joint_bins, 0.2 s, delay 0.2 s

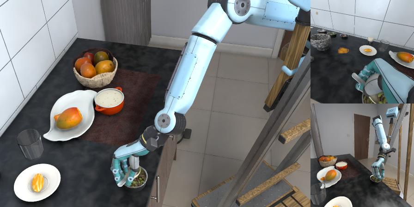R joints -79 64 24 80 65 -28 -27, 164 761 97, -31 36 -88, 72 69 4, 9, tips 15 31 125, 21 56 126, 5 55 126, -12 55 122, -28 51 109. Torso joints 785. Camera -404 992 953, 63 -39 -67, -53 -85 -1

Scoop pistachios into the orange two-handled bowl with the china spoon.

134 129 135 132 104 126 153 0 128 128 128 128 128 128 128 128 128 128 128 128 128 128 128 128
